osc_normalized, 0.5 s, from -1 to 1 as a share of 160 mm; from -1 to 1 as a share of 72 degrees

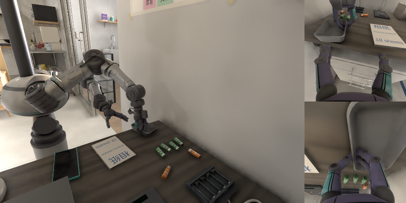R 335 -370 19, 6 -19 -98, 96 28 0, 0, tips 0 -6 96, 8 5 97, -8 4 97. L 276 -255 26, 17 -93 -33, -98 -18 0, 83, tips 0 50 96, 8 -49 97, -8 -49 97. Camera 29 -843 381, 56 74 -37, 81 -59 4

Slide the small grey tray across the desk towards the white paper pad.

[-0.353, 0.061, -0.004, -0.006, 0.001, -0.069, 1.00, 0.000, 0.000, 0.000, 0.000, 0.000, 0.000, 0.000, 0.000, 0.000, 0.000, 0.000, 0.000, 0.000, 0.000, 0.000, -1.00, 0.000, 0.000, 0.000, 0.000, 0.000, 0.000, 0.000, 0.000, 0.000]
